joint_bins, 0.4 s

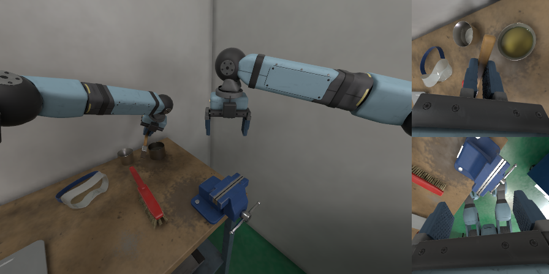R joints 98 20 -84 91 98 -98 72, 588 -44 315, 0 0 -100, 0 -100 0, 94. L joints 102 17 -125 60 82 -83 59, 805 285 182, 19 56 -81, 33 -81 -49, 12. Torso joints 305. Camera 157 2 548, 85 3 -52, 3 -100 0

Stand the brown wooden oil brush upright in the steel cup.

128 128 128 128 128 128 128 255 128 143 133 144 81 120 182 0 129
